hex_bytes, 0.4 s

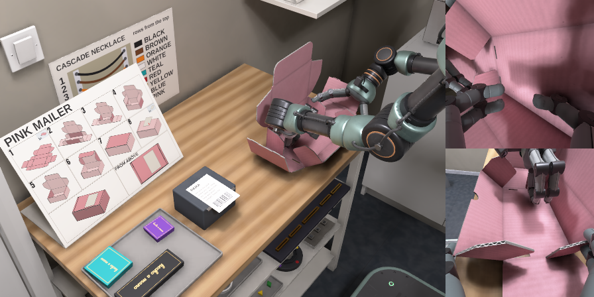R 336 883 1154, -66 60 -46, -67 -18 72, 126, tips 0 -93 134, 12 93 134, -12 92 134. L 230 894 1121, 38 70 61, -55 70 -45, 36, tips 0 25 127, 12 -27 131, -12 -28 131. Base. Camera 927, -1 65 76, 100 1 0

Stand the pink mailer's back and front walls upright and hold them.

8048367E080080080000080086184C80076C86F80077086C800800800800800800999800800800800800800800800800800800800
